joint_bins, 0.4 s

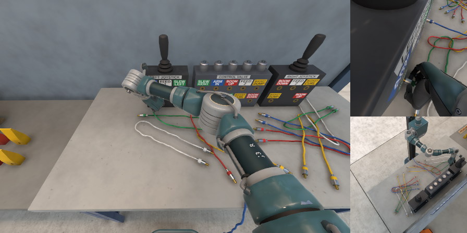R joints 81 -4 -87 56 -124 93 -18, 666 118 36, 40 35 -85, 1 -93 -38, 3, tips 15 36 104, 18 64 108, 7 45 62, -10 43 56, -22 42 50. Torso joints 659. Base. Head 0 47. Camera 135 -1 520, 68 0 -73, 0 -100 0

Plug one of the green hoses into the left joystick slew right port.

127 137 128 151 129 135 140 23 128 126 129 127 131 128 128 128 128 128 128 128 128 128 128 128 128 128 128 128 128
